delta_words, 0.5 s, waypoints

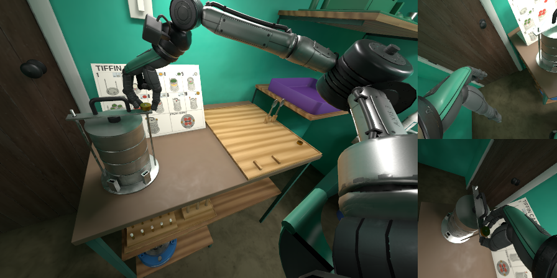R -144 191 359, 0 100 -1, -98 0 21, 29, tips 15 25 125, 24 69 125, 6 69 126, -10 40 65, -22 39 59. L -411 157 75, 0 100 0, 57 0 -82, 96, tips 15 12 123, 21 -106 124, 4 -106 125, -13 -107 122, -28 -104 102. Base. Head -35 29. Camera 439, 7 62 78, 99 -12 0

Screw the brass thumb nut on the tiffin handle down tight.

R right 0 cw 17 tipright 1 close 23t501508498i499494499m500493499r500500501l501500500 L right 0 B500500500 E501500
